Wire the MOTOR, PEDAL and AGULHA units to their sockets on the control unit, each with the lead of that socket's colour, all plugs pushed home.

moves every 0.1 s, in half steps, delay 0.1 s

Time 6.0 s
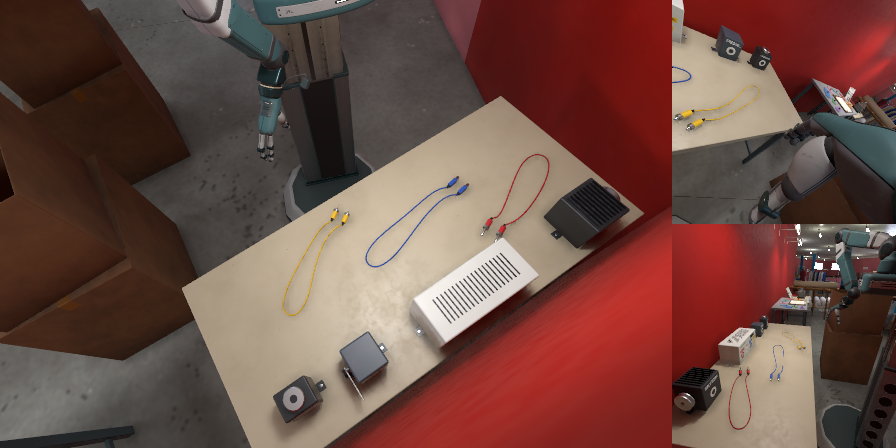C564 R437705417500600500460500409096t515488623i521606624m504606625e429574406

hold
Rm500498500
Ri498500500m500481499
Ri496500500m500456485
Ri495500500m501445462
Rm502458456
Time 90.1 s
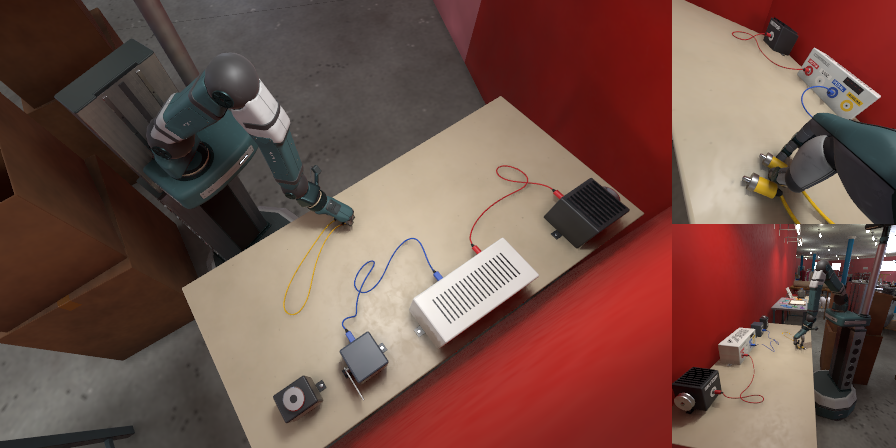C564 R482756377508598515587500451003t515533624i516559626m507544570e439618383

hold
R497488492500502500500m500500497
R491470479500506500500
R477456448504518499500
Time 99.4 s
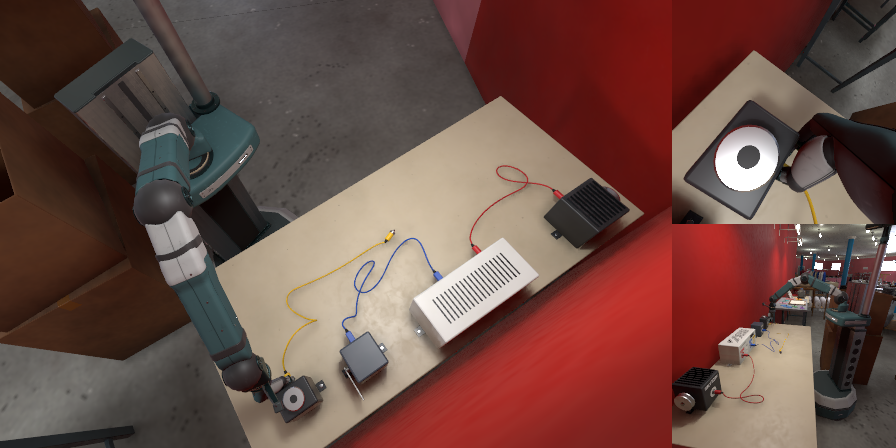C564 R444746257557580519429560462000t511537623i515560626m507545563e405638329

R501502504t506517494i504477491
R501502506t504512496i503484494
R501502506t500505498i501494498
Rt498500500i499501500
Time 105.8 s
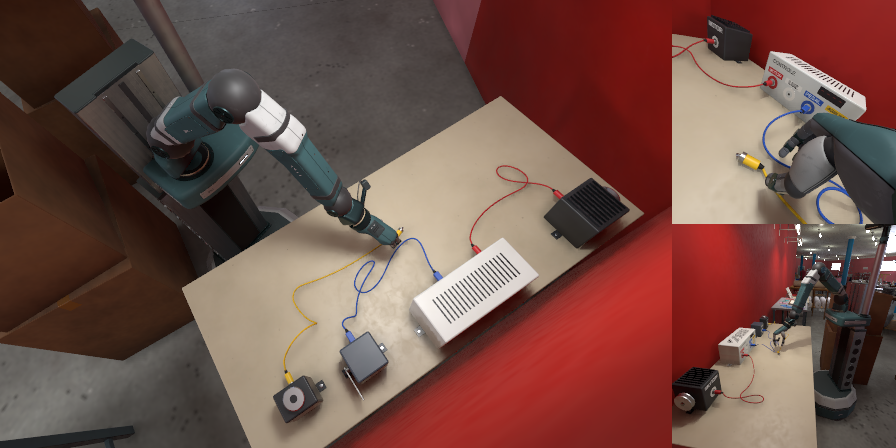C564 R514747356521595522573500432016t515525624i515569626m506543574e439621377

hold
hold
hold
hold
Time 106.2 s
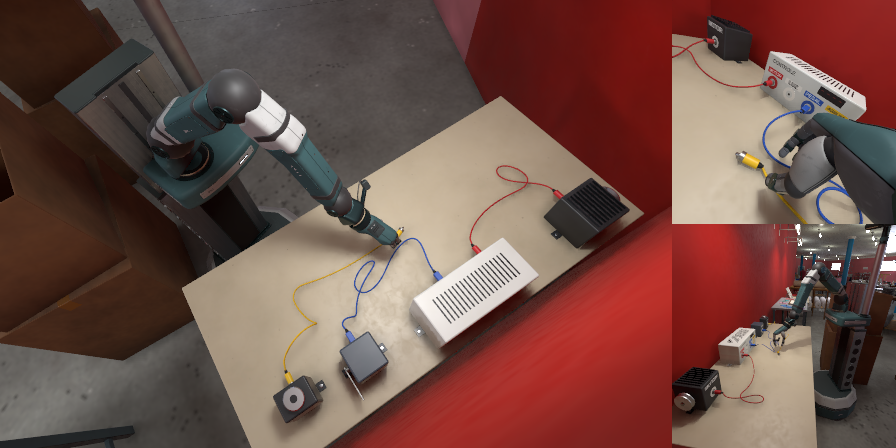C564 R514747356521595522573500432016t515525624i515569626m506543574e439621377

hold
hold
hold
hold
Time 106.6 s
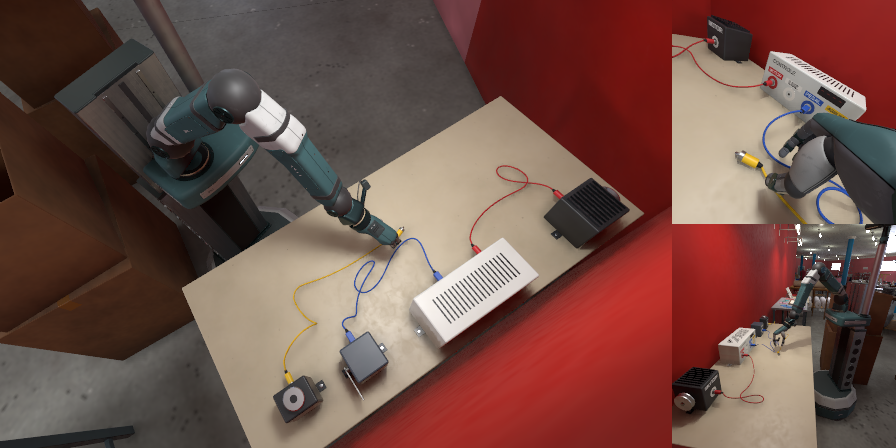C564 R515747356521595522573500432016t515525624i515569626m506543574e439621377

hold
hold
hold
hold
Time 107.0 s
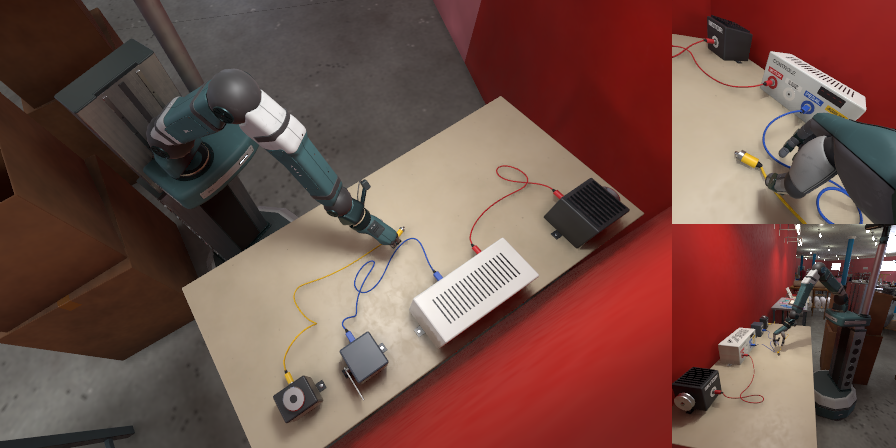C564 R514747356521595522573500432016t515525624i515569626m506543574e439621377

hold
hold
hold
hold
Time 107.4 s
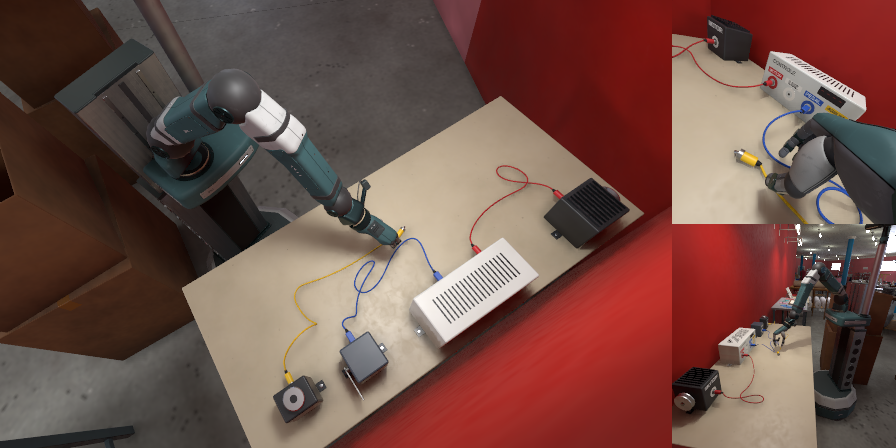C564 R515747356521595522573500432016t515525624i515569626m506543574e439621377

hold
hold
hold
hold
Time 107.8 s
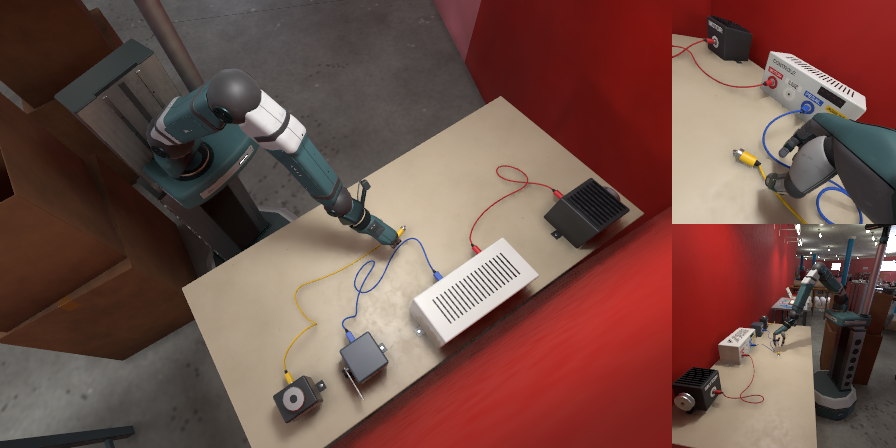C564 R515747356521595522573500432016t515525624i515569626m506543574e439621377

hold
hold
hold
hold
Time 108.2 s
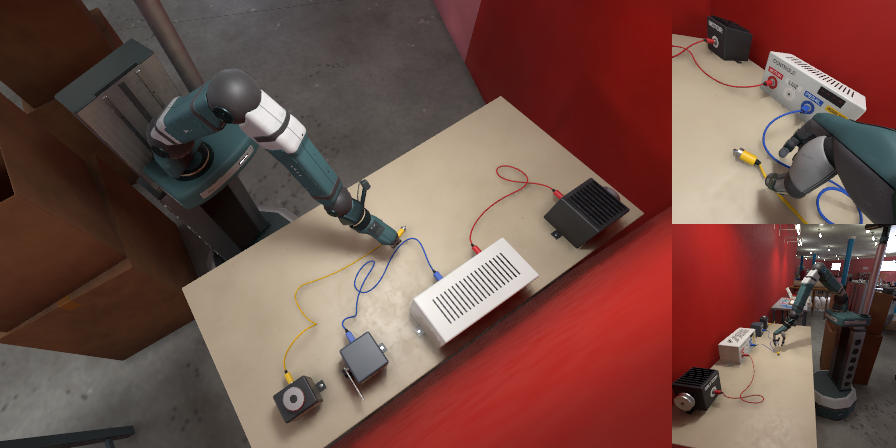C564 R515747356521595522573500432016t515525624i515569626m506543574e439621377

hold
hold
hold
hold
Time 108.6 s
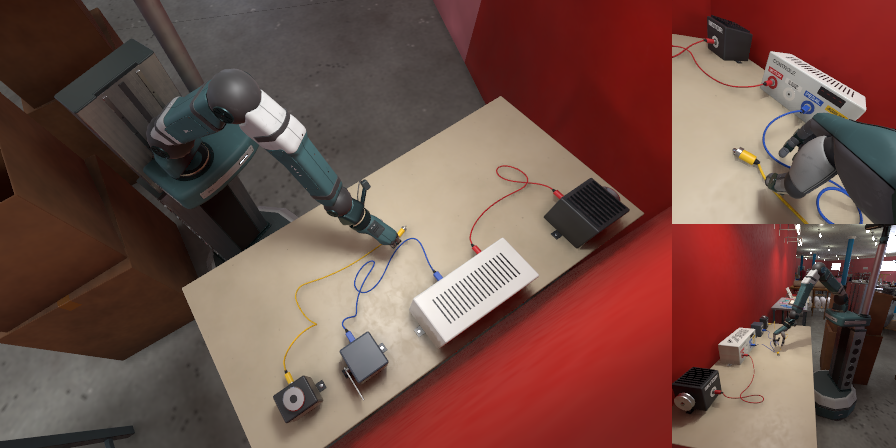C564 R515747356521595522573500432016t515525624i515569626m506543574e439621377

hold
hold
hold
hold
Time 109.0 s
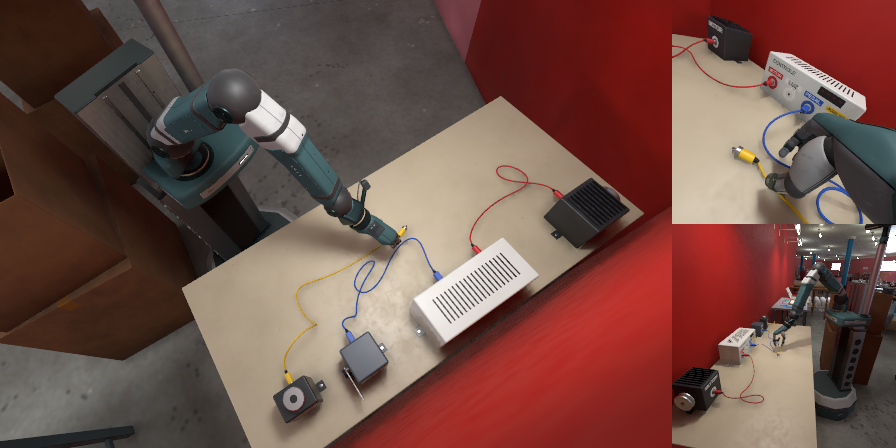C564 R514747356521595522573500432016t515525624i515569626m506543574e439621377

hold
hold
hold
hold
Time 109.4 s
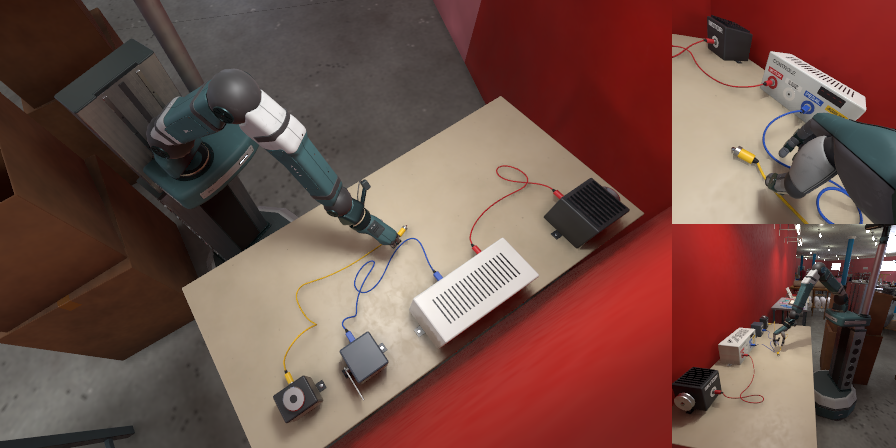C564 R515747356521595522573500432016t515525624i515569626m506543574e439621377

hold
hold
hold
hold
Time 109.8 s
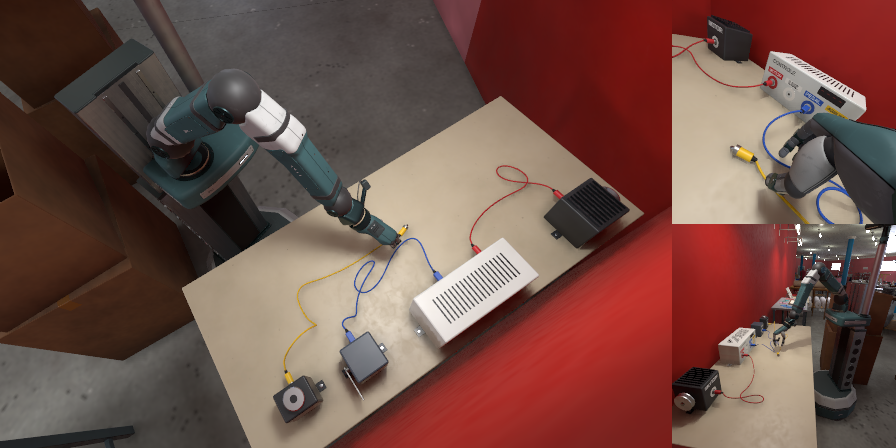C564 R515747356521595522573500432016t515525624i515569626m506543574e439621377

hold
hold
hold
hold
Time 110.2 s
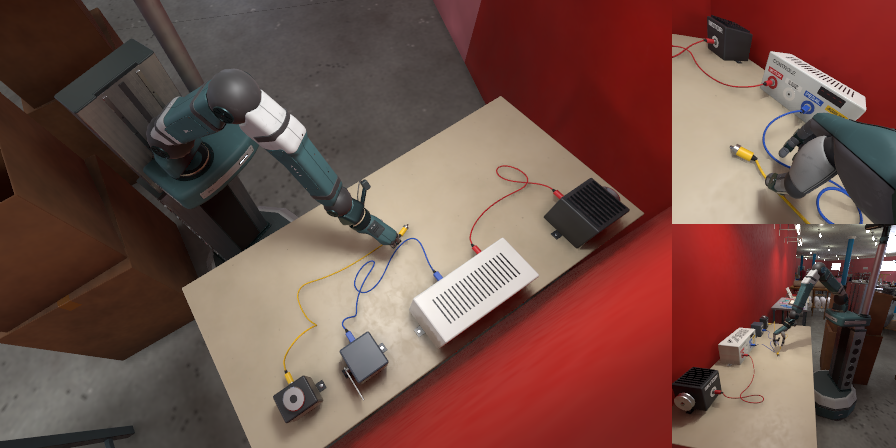C564 R514747356521595522573500432016t515525624i515569626m506543574e439621377

hold
hold
hold
hold
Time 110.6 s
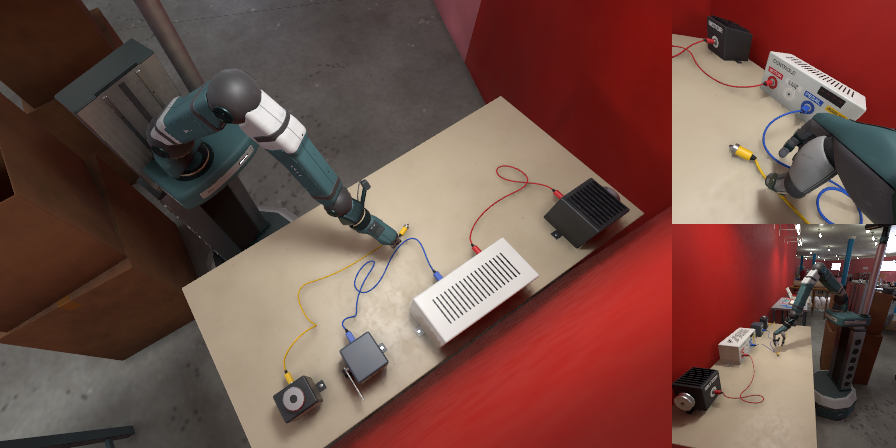C564 R515747356521595522573500432016t515525624i515569626m506543574e439621377

hold
hold
hold
hold
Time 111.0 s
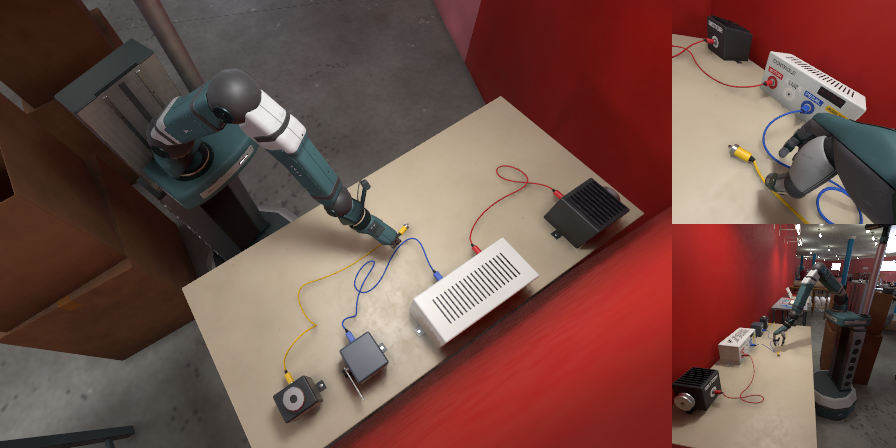C564 R514747356521595522573500432016t515525624i515569626m506543574e439621377

hold
hold
hold
hold
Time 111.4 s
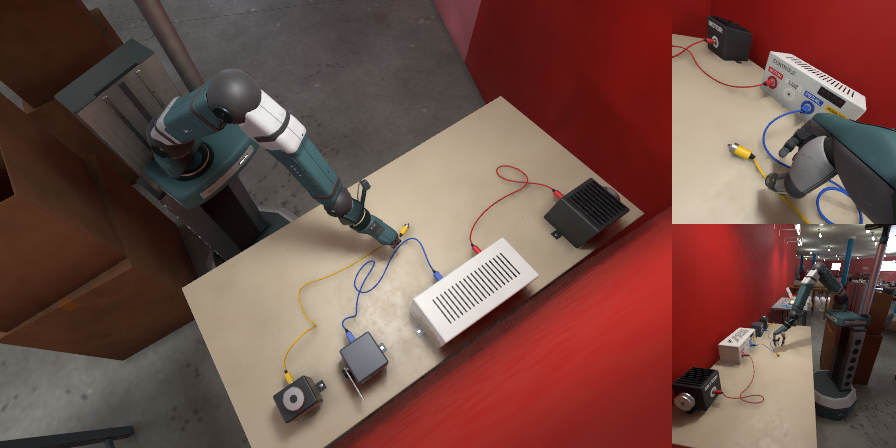C564 R514747356521595522573500432016t515525624i515569626m506543574e439621377

hold
hold
hold
hold
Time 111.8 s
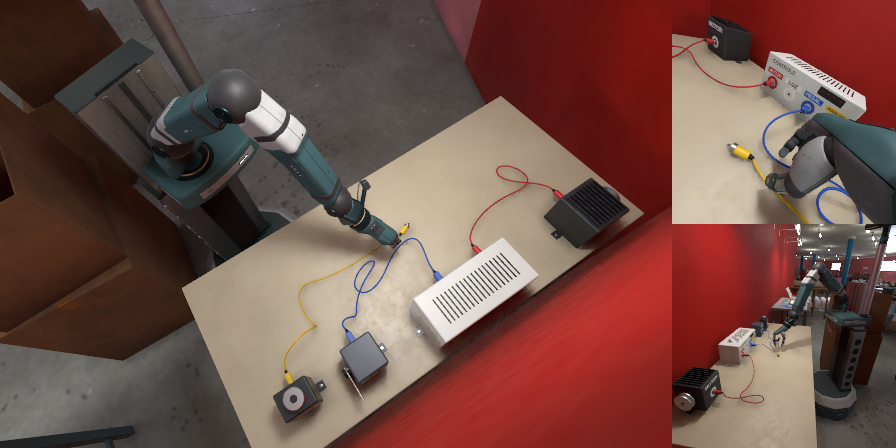C564 R515747356521595522573500432016t515525624i515569626m506543574e439621377

hold
hold
hold
hold
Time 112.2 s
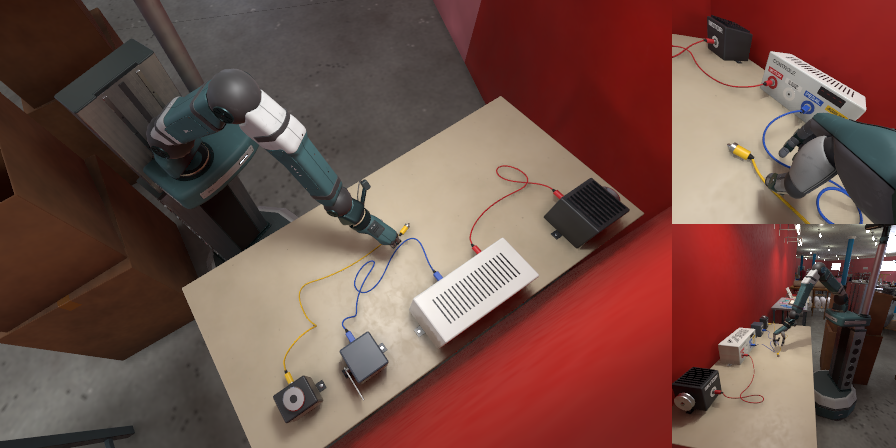C564 R514747356521595522573500432016t515525624i515569626m506543574e439621377

hold
hold
hold
hold
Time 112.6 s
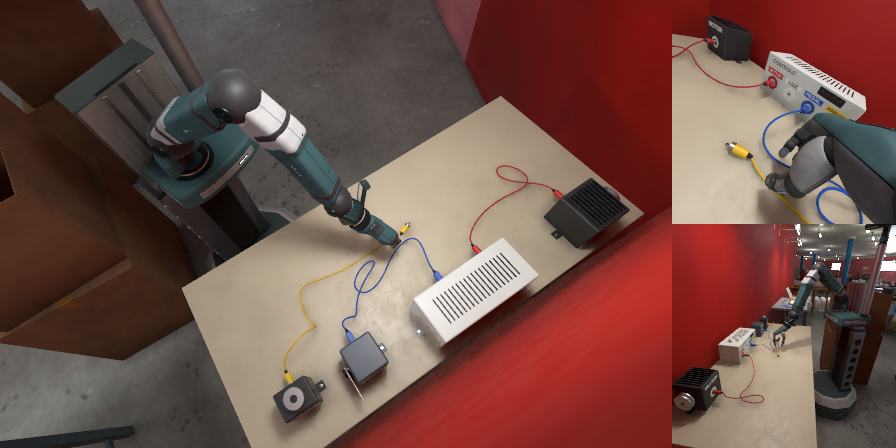C564 R515747356521595522573500432016t515525624i515569626m506543574e439621377

hold
hold
hold
hold
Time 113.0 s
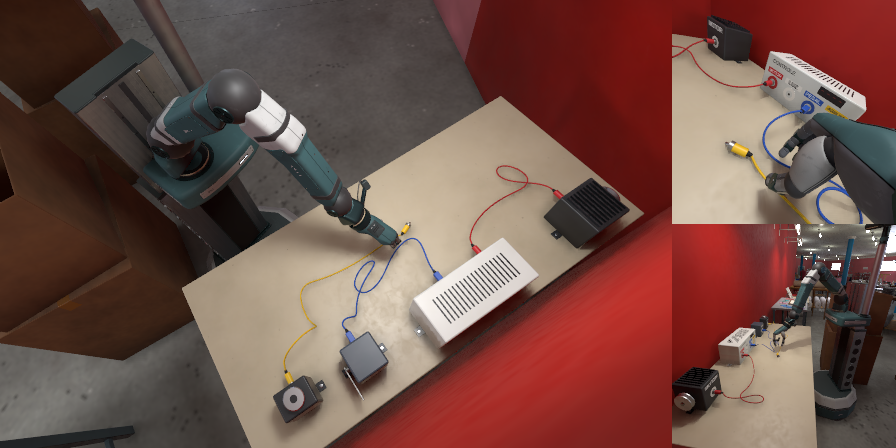C564 R514747356521595522573500432016t515525624i515569626m506543574e439621377

hold
hold
hold
hold
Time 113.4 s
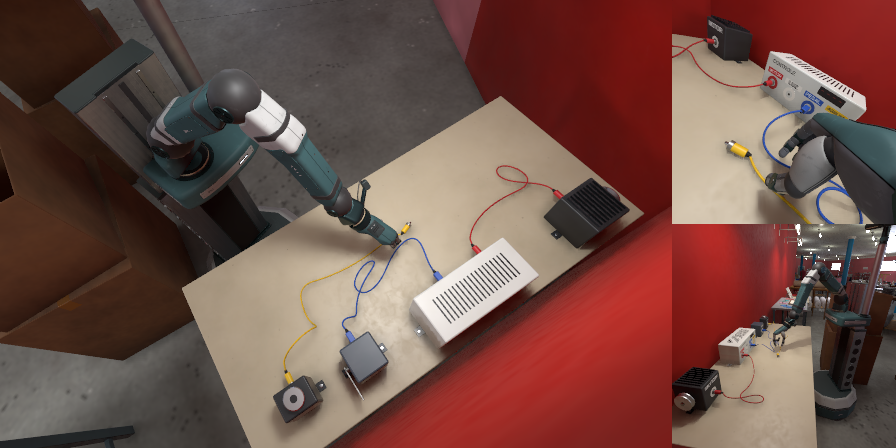C564 R514747356521595522573500432016t515525624i515569626m506543574e439621377

hold
hold
hold
hold
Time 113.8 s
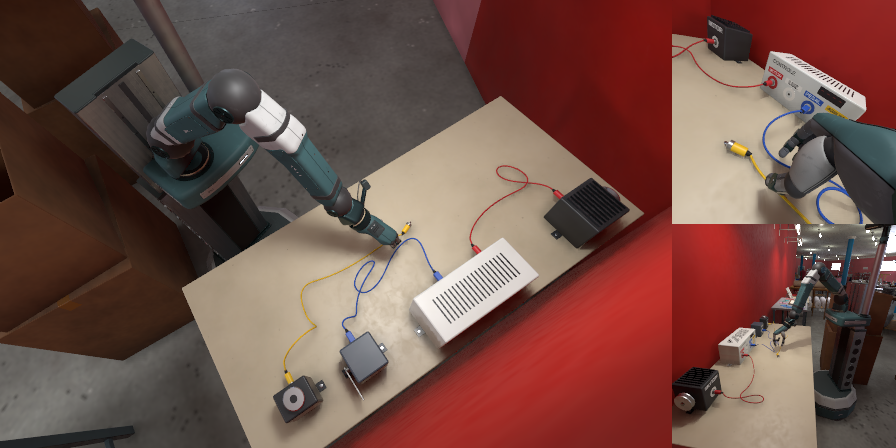C564 R514747356521595522573500432016t515525624i515569626m506543574e439621377

hold
hold
hold
hold
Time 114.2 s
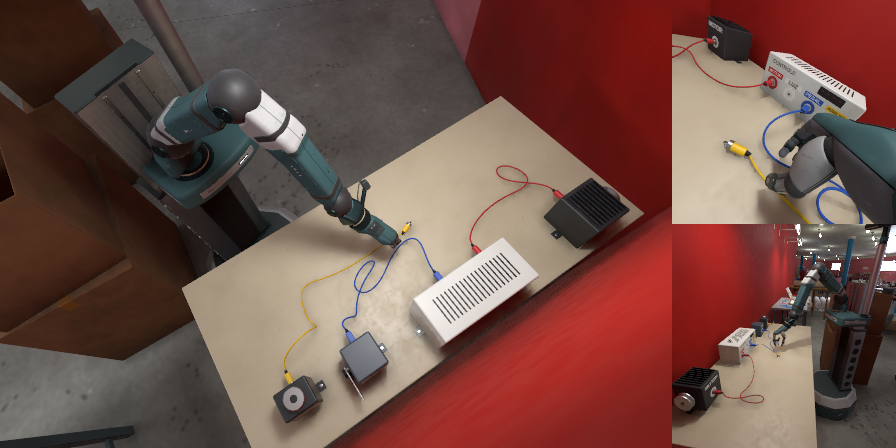C564 R514747356521595522573500432016t515525624i515569626m506543574e439621377

hold
hold
hold
hold
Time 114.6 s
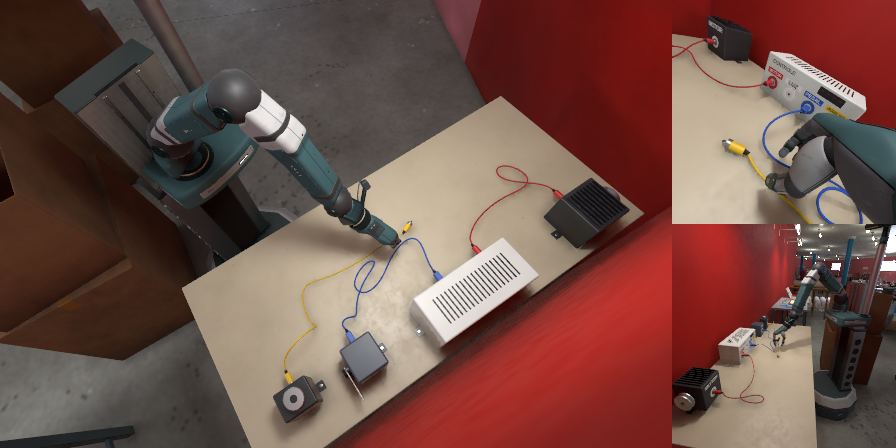C564 R514747356521595522573500432016t515525624i515569626m506543574e439621377

hold
hold
hold
hold
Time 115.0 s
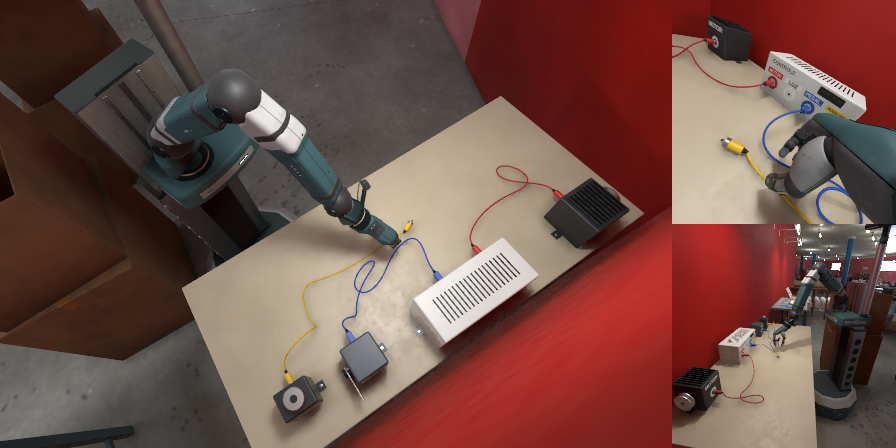C564 R514747356521595522573500432016t515525624i515569626m506543574e439621377

hold
hold
hold
hold
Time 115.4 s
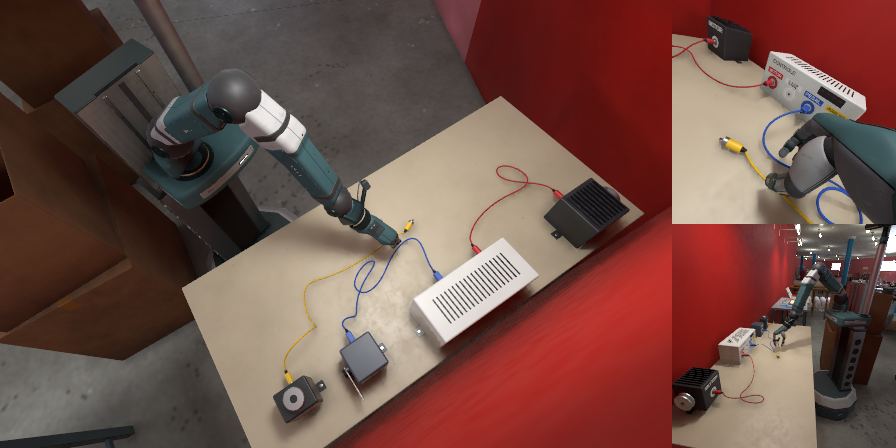C564 R514747356521595522573500432016t515525624i515569626m506543574e439621377

hold
hold
hold
hold
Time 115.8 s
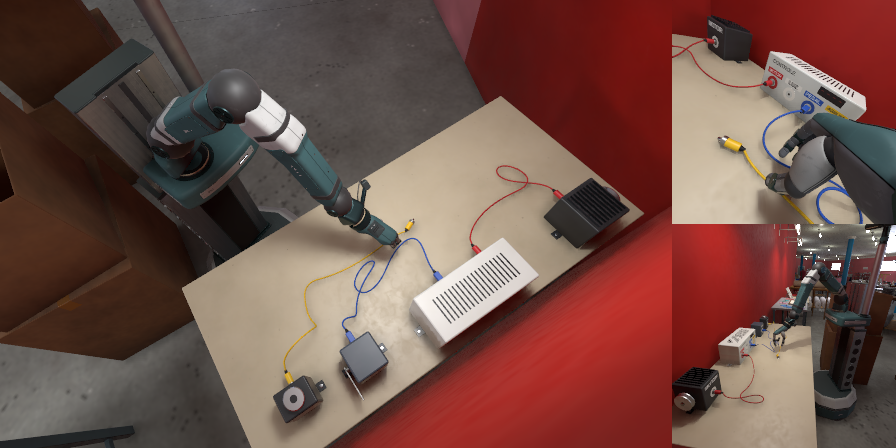C564 R514747356521595522573500432016t515525624i515569626m506543574e439621377

hold
hold
hold
hold
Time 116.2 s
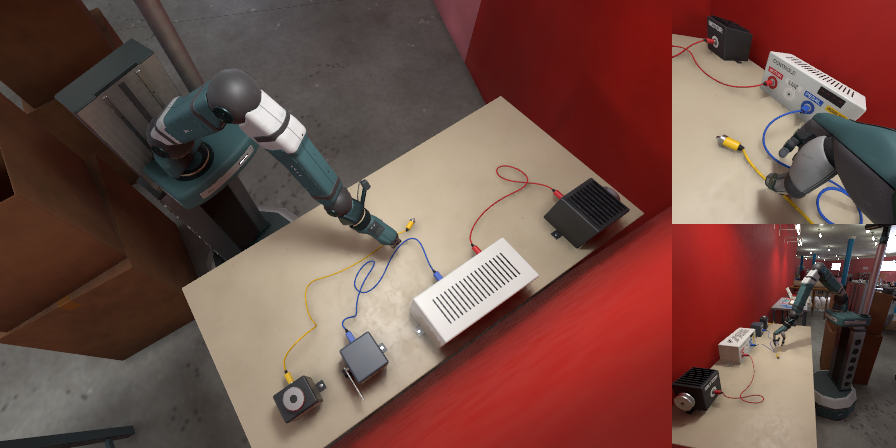C564 R514747356521595522573500432016t515525624i515569626m506543574e439621377

hold
hold
hold
hold
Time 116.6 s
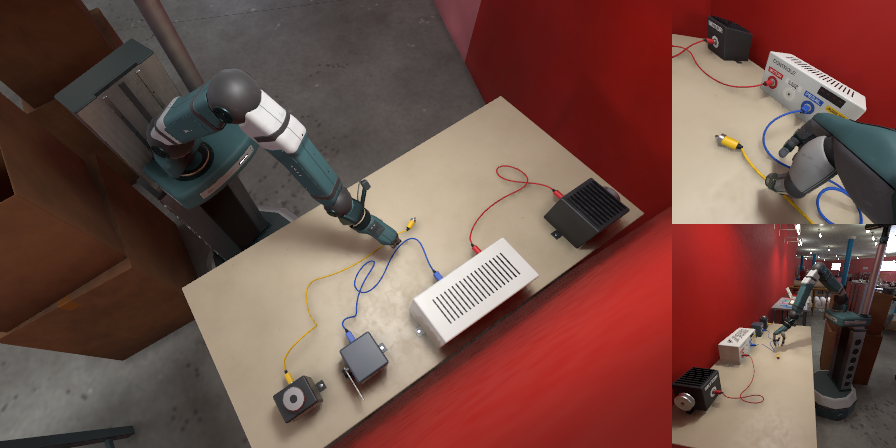C564 R515747356521595522573500432016t515525624i515569626m506543574e439621377

hold
hold
hold
hold
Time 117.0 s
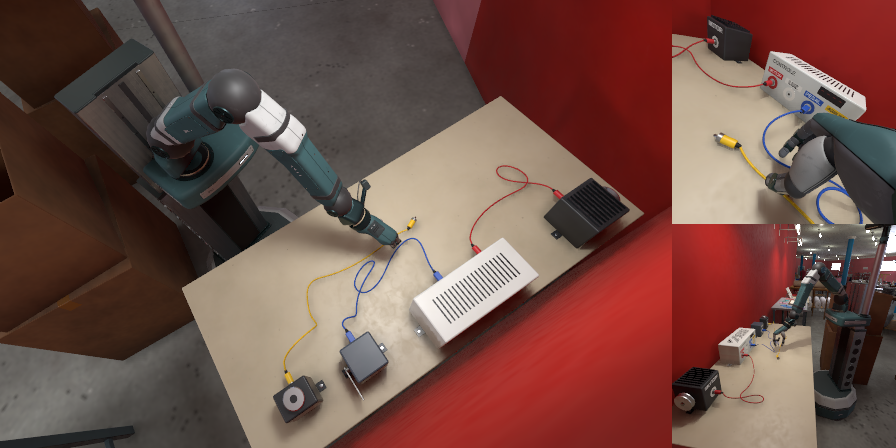C564 R514747356521595522573500432016t515525624i515569626m506543574e439621377

hold
hold
hold
hold
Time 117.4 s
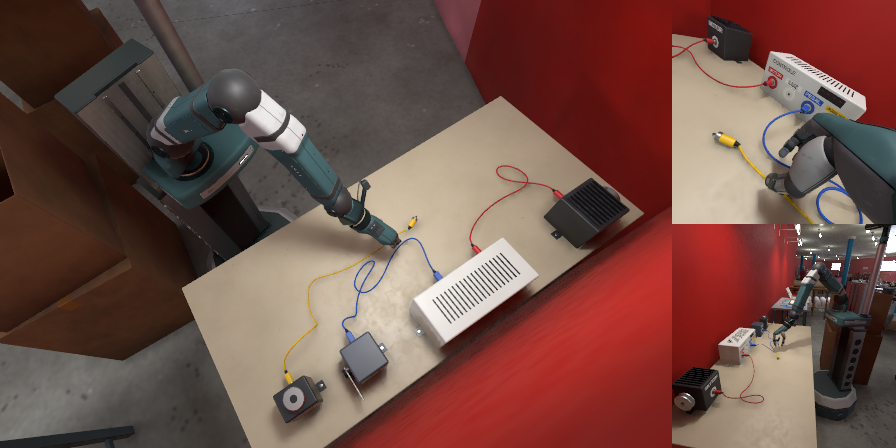C564 R514747356521595522573500432016t515525624i515569626m506543574e439621377

hold
hold
hold
hold
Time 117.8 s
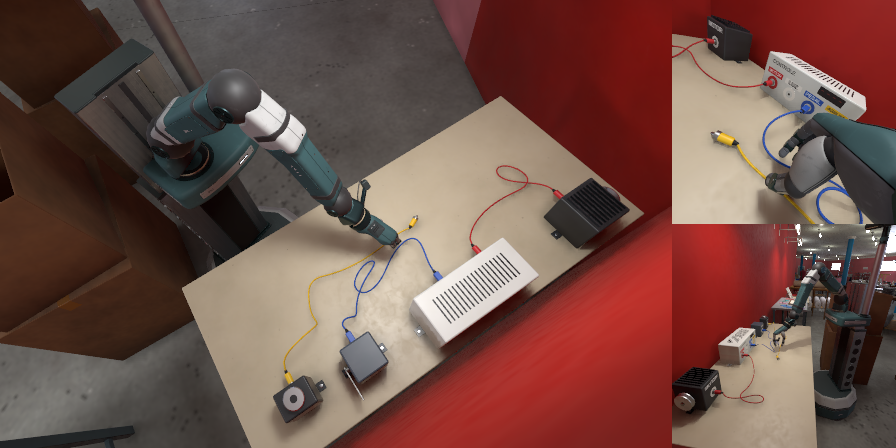C564 R515747356521595522573500432016t515525624i515569626m506543574e439621377

hold
hold
hold
hold
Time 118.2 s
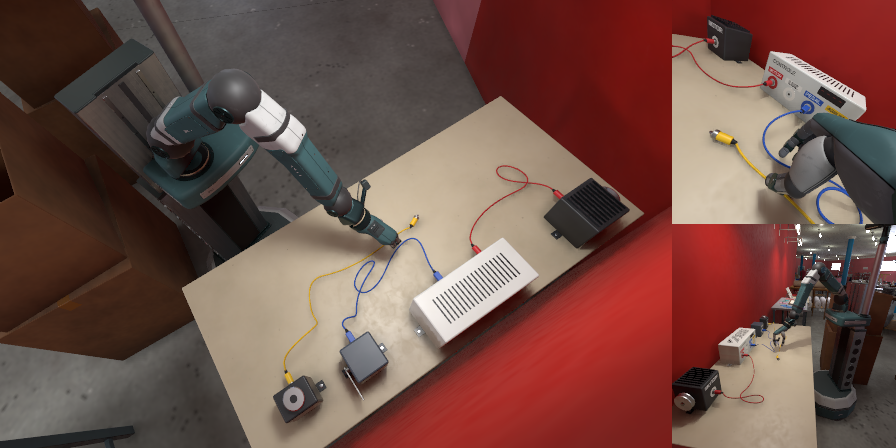C564 R515747356521595522573500432016t515525624i515569626m506543574e439621377

hold
hold
hold
hold
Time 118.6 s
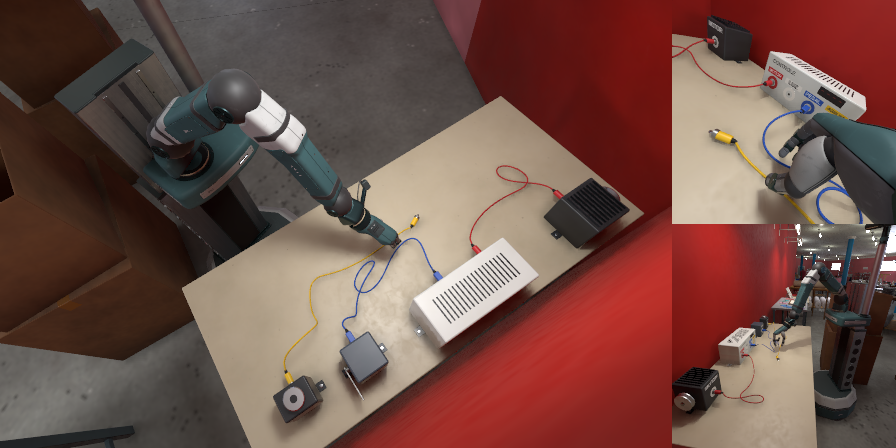C564 R515747356521595522573500432016t515525624i515569626m506543574e439621377

hold
hold
hold
hold
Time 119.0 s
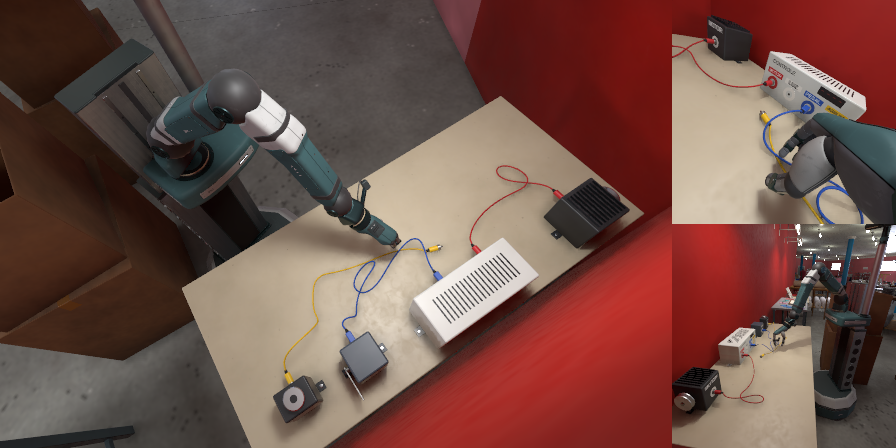C564 R515747356521595522573500432016t515525624i515569626m506543574e439621377

hold
hold
hold
hold
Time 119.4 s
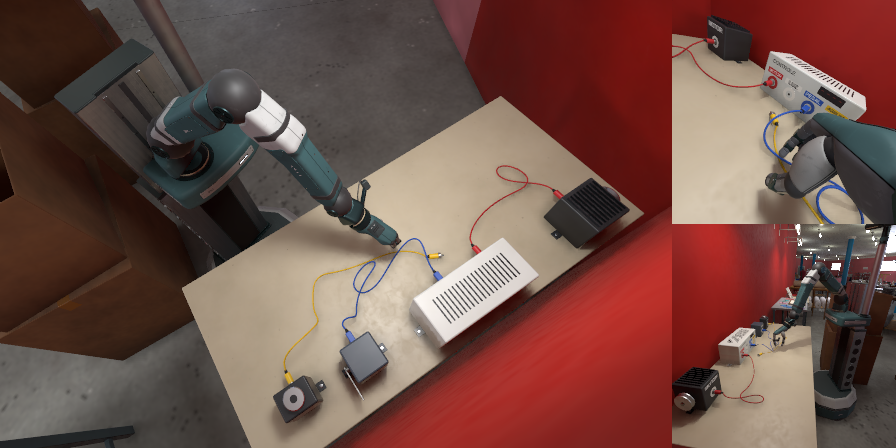C564 R515747356521595522573500432016t515525624i515569626m506543574e439621377

hold
hold
hold
hold
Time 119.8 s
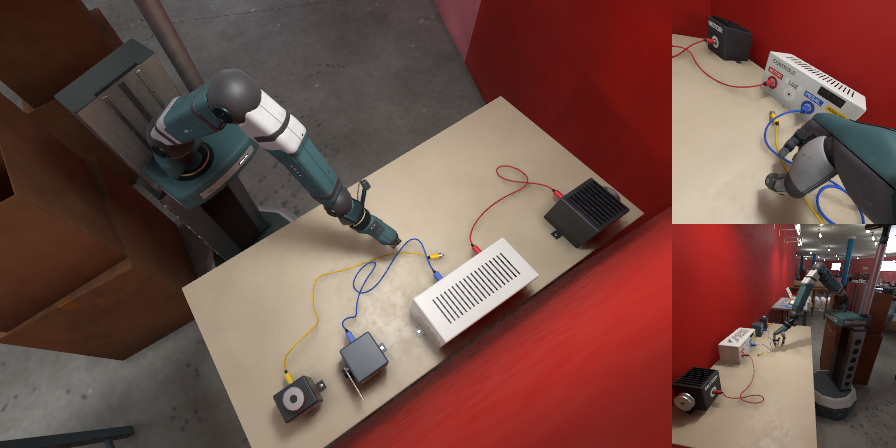C564 R514747356521595522573500432016t515525624i515569626m506543574e439621377

hold
hold
hold
hold
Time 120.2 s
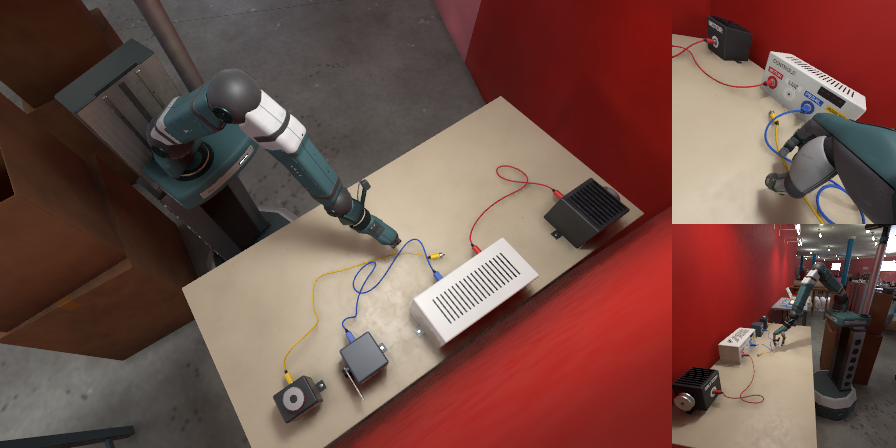C564 R515747356521595522573500432016t515525624i515569626m506543574e439621377

hold
hold
hold
R493478493500502500500
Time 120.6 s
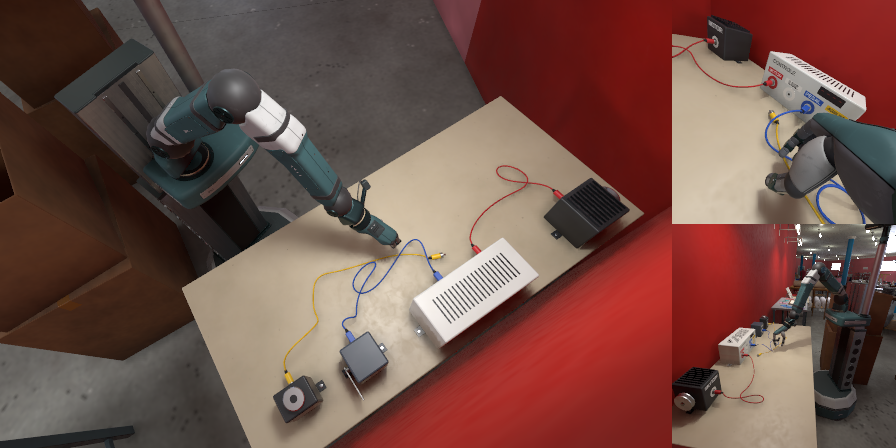C564 R515747356521595522573500432016t515525624i515569626m506543574e439621377

R481456480500506500500
R452440458502514498500
R425436435502520498500
R405440421502526498500
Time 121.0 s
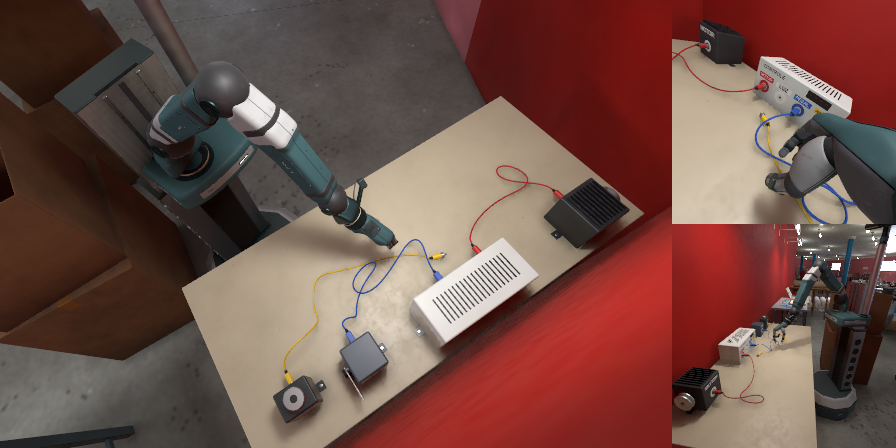C564 R508737350523595521568500427016t515525624i515569626m506543574e430612376

R392446415504530498500
R384454414503534496500
R380462415501536496500
R374466417501536496500
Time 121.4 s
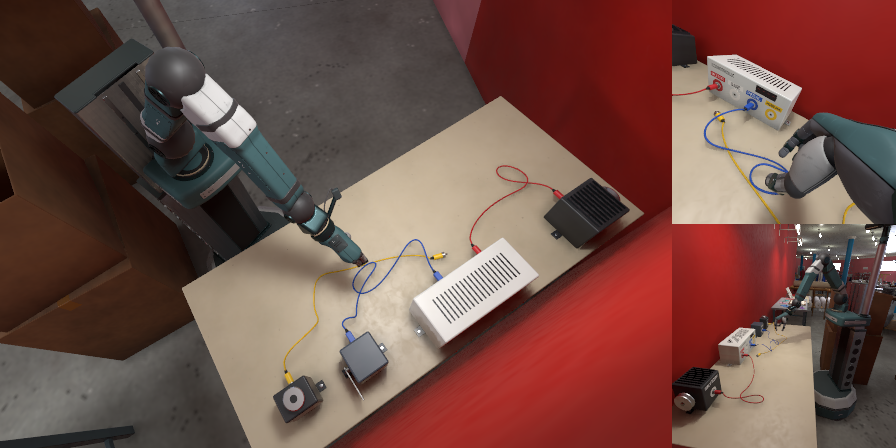C564 R489728335529594518553500415016t515525624i515569626m506543574e418604373

R373468422501538496500
R367470426501540496500
R364474429501540496500
R360476433501542496500
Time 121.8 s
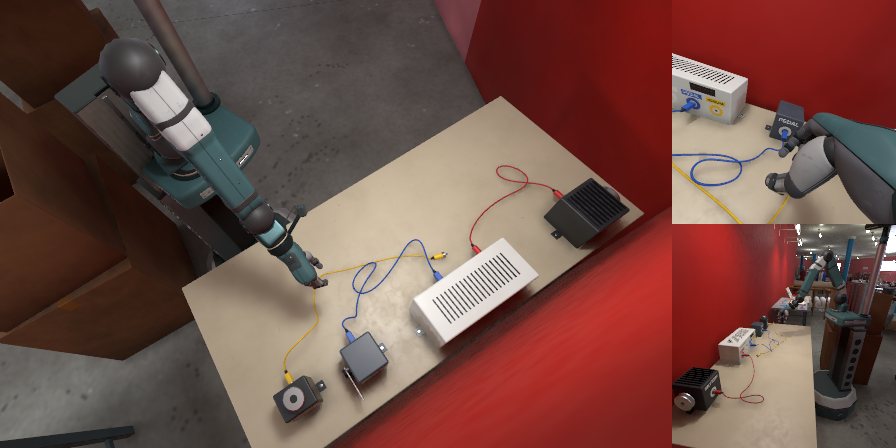C564 R461720317538592509525500403016t515525624i515569626m506543574e400596373

R359476438501542496500
R357476442499542496500
R354478446499544494500
R351480453499546494500
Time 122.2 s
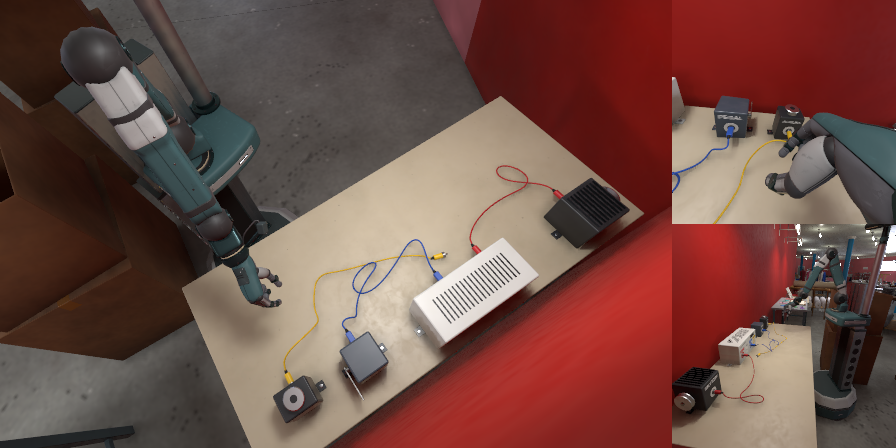C564 R434715305543590498495500400016t515525624i515569626m506543574e388592375

R349480457497546494500
R348480461498544496500
R347482467498544496500
R351484473498544496500
